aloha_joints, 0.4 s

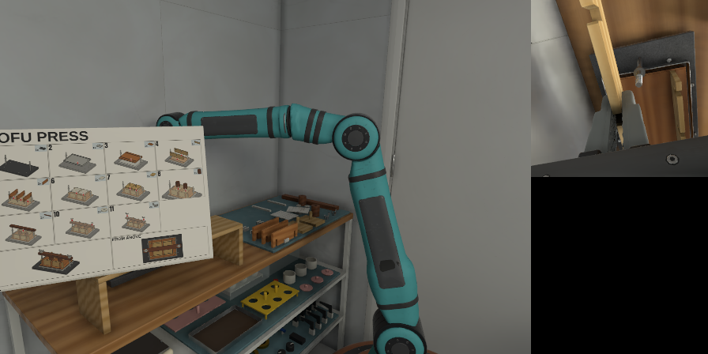R joints -32 11 83 -4 79 -65, 689 382 179, 14 1 -99, -98 -14 -14, 8. Base. Camera -340 890 489, 73 -65 -22, -66 -75 1
[-0.567, 0.186, 1.452, -0.068, 1.380, -1.139, 0.07, 0.000, 0.000, 0.000]

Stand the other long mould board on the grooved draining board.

[-0.674, 0.278, 1.440, -0.104, 1.251, -1.023, 0.00, 0.000, 0.000, 0.000]
